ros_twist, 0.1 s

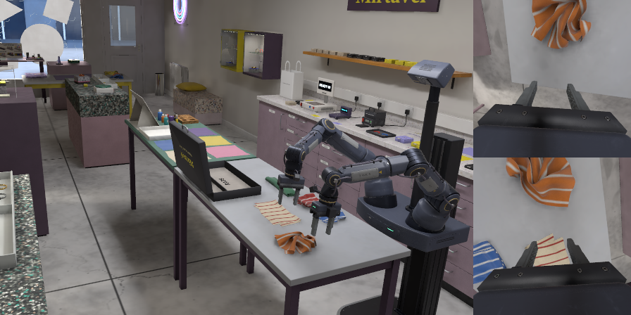R 610 -150 981, 10 0 -99, 96 -27 10, 60. L 646 153 982, 11 0 -99, -99 0 -11, 60. Base. Camera 1660 1432 1774, -43 -85 -30, -90 43 4

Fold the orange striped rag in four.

right_twist: {linear: {x: 0.102, y: 0.018, z: -0.016}, angular: {x: -0.07, y: -0.06, z: 0.53}}
right_gripper: {position: 0.060}
left_twist: {linear: {x: 0.027, y: -0.008, z: -0.021}, angular: {x: -0.02, y: -0.03, z: 0.00}}
left_gripper: {position: 0.060}
cmd_vel: {linear: {x: 0.000, y: 0.000}, angular: {z: 0.00}}
